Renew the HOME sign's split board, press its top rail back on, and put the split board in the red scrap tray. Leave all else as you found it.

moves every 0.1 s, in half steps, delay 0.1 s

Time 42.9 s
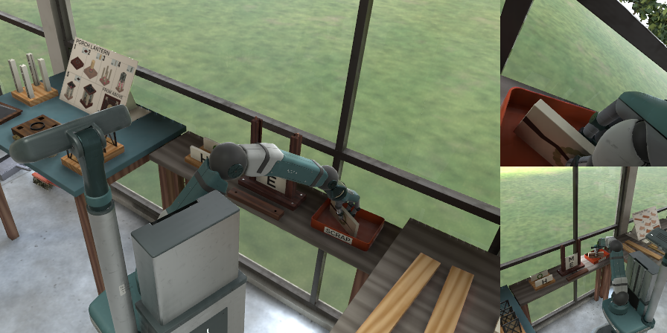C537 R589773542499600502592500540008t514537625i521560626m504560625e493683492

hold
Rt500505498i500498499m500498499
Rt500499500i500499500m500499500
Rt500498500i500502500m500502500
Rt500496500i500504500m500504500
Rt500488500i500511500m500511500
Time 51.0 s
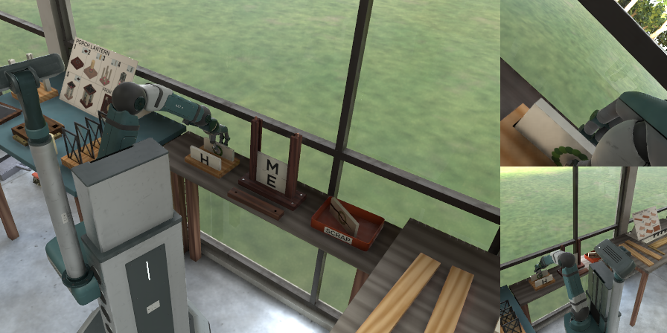C537 R479772638500600500561500579011t516536624i522562625m504561625e418673553

Rt500505500
Ri499497500m499496499
Rt499508498
Rt499509497
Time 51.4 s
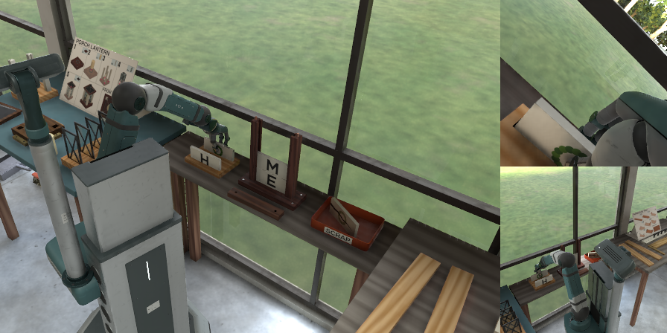C537 R479772638500600500561500579009t515536625i522560626m504560625e418673553

Ri499496499
R500498500t499509497
R500480500
R500456500
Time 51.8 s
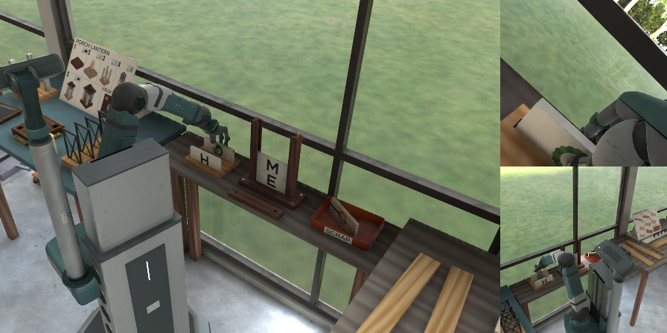C537 R478772638500600500561500579008t514537625i521560626m503560625e418673553

R501434498
R501422498
R500410500
R499400497
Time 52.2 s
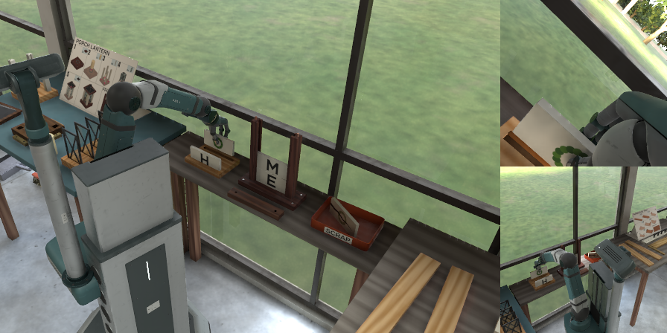C537 R479758637500600500561499579008t514537624i521560626m503560625e414670547

R497392497
R497388497
R497388497
R497388497
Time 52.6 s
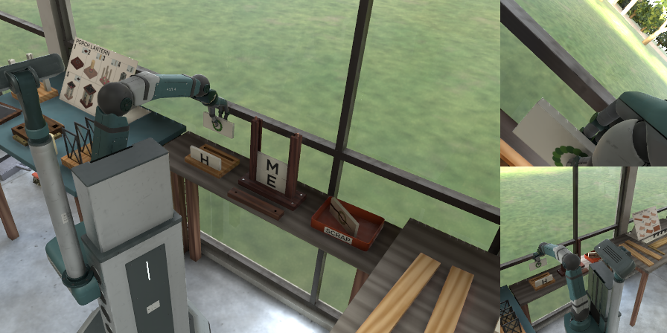C537 R478736637500600501561499579008t514537624i521560626m503560625e410668542

R497388497
R497388497
R497392497
R497400497
